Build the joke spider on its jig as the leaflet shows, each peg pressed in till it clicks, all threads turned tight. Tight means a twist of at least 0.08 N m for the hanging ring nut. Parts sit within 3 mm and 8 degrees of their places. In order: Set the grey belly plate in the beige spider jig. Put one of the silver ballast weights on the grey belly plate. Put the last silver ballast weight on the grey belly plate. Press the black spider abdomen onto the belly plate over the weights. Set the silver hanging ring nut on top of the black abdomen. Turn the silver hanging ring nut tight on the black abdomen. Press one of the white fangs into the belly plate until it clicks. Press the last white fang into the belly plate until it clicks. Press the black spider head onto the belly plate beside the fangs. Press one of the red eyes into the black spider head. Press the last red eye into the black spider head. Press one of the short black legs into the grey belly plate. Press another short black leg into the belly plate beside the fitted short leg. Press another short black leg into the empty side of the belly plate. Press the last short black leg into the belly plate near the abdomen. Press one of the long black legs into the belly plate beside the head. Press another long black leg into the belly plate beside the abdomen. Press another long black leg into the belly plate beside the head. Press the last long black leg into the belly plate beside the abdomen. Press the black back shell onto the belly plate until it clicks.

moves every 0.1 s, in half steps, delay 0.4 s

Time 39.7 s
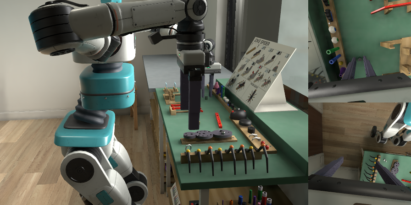C518 R519570435500600500495500600128e452510402 L564620639500600500400500493029e498525661

hold
hold
hold
hold
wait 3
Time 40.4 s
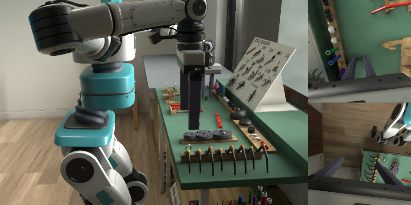C518 R519570435500600500495500600128e452510402 L565620639500600500400500493029e498525661

L500486500
L499470494
L498448472
L497436443
L495450408
